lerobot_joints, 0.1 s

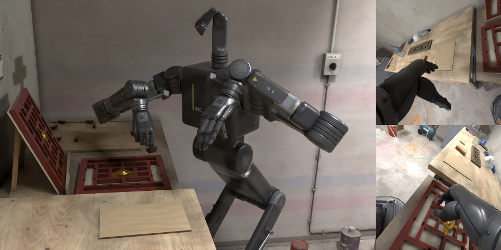R joints 61 38 -52 133 73 -87 30, 318 -52 965, -17 0 -99, 56 83 -9, 0, tips 15 37 124, 16 59 125, 7 45 63, -10 42 56, -22 42 51. L joints 78 69 -39 142 80 -103 64, 338 255 1081, 0 0 -100, -100 0 0, 96, tips 15 12 123, 21 -106 124, 4 -106 125, -13 -107 122, -28 -104 102. Torso joints 275. Base. Camera 1240 1021 1497, -69 -66 -30, -70 72 2
{"right_j1.pos": 61.0, "right_j2.pos": 37.7, "right_j3.pos": -51.7, "right_j4.pos": 133.1, "right_j5.pos": 72.9, "right_j6.pos": -87.4, "right_j7.pos": 29.7, "right_grip.pos": 0, "right_thumb_x.pos": 15.1, "right_thumb_y.pos": 37.4, "right_thumb_z.pos": 124.3, "right_index_x.pos": 16.2, "right_index_y.pos": 59.1, "right_index_z.pos": 125.0, "right_middle_x.pos": 6.7, "right_middle_y.pos": 44.7, "right_middle_z.pos": 62.6, "right_ring_x.pos": -10.1, "right_ring_y.pos": 42.1, "right_ring_z.pos": 56.0, "right_little_x.pos": -21.9, "right_little_y.pos": 41.9, "right_little_z.pos": 50.8, "left_j1.pos": 77.7, "left_j2.pos": 69.0, "left_j3.pos": -38.9, "left_j4.pos": 141.7, "left_j5.pos": 80.1, "left_j6.pos": -103.4, "left_j7.pos": 63.6, "left_grip.pos": 100, "left_thumb_x.pos": 15.0, "left_thumb_y.pos": 12.0, "left_thumb_z.pos": 123.1, "left_index_x.pos": 21.1, "left_index_y.pos": -105.7, "left_index_z.pos": 124.2, "left_middle_x.pos": 4.0, "left_middle_y.pos": -106.2, "left_middle_z.pos": 125.3, "left_ring_x.pos": -12.6, "left_ring_y.pos": -106.9, "left_ring_z.pos": 121.5, "left_little_x.pos": -28.2, "left_little_y.pos": -104.4, "left_little_z.pos": 102.2, "t1.pos": 275.1, "forward.pos": 0.0, "left.pos": 0.0, "turn_left.pos": 0.0}

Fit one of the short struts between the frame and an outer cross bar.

{"right_j1.pos": 58.3, "right_j2.pos": 31.1, "right_j3.pos": -58.0, "right_j4.pos": 127.5, "right_j5.pos": 63.9, "right_j6.pos": -84.7, "right_j7.pos": 30.3, "right_grip.pos": 0, "right_thumb_x.pos": 16.3, "right_thumb_y.pos": 50.0, "right_thumb_z.pos": 119.9, "right_index_x.pos": 18.0, "right_index_y.pos": 46.9, "right_index_z.pos": 120.5, "right_middle_x.pos": 6.6, "right_middle_y.pos": 44.9, "right_middle_z.pos": 63.2, "right_ring_x.pos": -10.5, "right_ring_y.pos": 41.6, "right_ring_z.pos": 56.6, "right_little_x.pos": -21.4, "right_little_y.pos": 41.4, "right_little_z.pos": 51.1, "left_j1.pos": 77.7, "left_j2.pos": 69.0, "left_j3.pos": -38.8, "left_j4.pos": 141.7, "left_j5.pos": 80.1, "left_j6.pos": -103.4, "left_j7.pos": 63.6, "left_grip.pos": 100, "left_thumb_x.pos": 15.0, "left_thumb_y.pos": 11.9, "left_thumb_z.pos": 123.1, "left_index_x.pos": 21.1, "left_index_y.pos": -105.6, "left_index_z.pos": 124.2, "left_middle_x.pos": 4.0, "left_middle_y.pos": -106.2, "left_middle_z.pos": 125.3, "left_ring_x.pos": -12.6, "left_ring_y.pos": -106.9, "left_ring_z.pos": 121.5, "left_little_x.pos": -28.2, "left_little_y.pos": -104.3, "left_little_z.pos": 102.2, "t1.pos": 275.1, "forward.pos": 0.1, "left.pos": 0.0, "turn_left.pos": 0.0}
